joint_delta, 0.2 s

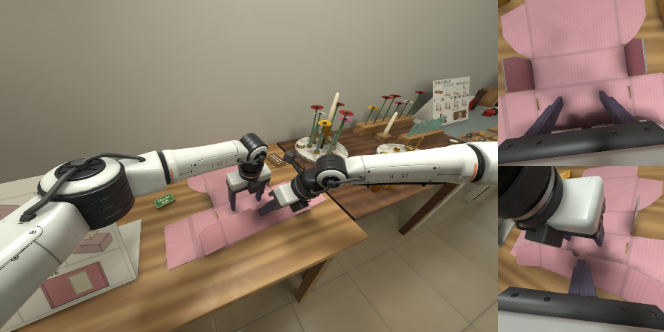R joints 100 52 -117 115 -96 37 43, 475 -111 42, 29 47 -83, 42 -84 -33, 0. L joints 87 -7 -98 57 -99 80 83, 543 -64 17, 18 5 -98, 29 -96 0, 90. Torso joints 308. Camera 150 -13 490, 78 -12 -61, -16 -99 0

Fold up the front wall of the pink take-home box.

R474472497456524496473500 L489494495482499491490500 T498
